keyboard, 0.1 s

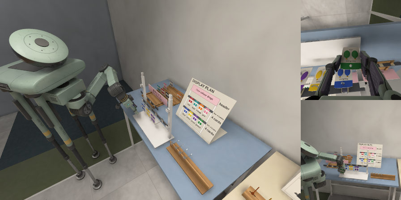R -155 651 763, 36 90 24, -43 -7 90, 51. Base. Camera 747, -4 60 80, 100 7 0

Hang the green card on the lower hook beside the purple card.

> d7 s22 l1 x6
